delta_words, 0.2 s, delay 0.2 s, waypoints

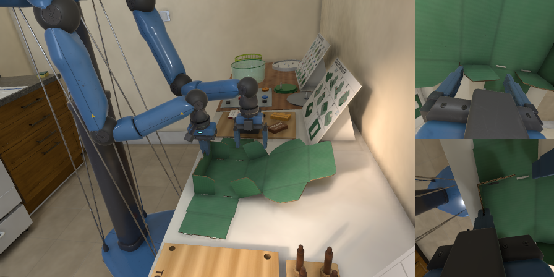R -67 548 936, 3 98 18, 96 2 -28, 2. L 108 552 960, 1 100 -6, -96 3 28, 94. Base. Camera 1426, -5 47 88, 99 11 0

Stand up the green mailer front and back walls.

R right 5 up 1 near 1 tipnear 1 cw 2 tipright 2 close 2 L left 35 up 12 away 10 tipaway 1 cw 1 tipleft 2 B500500500
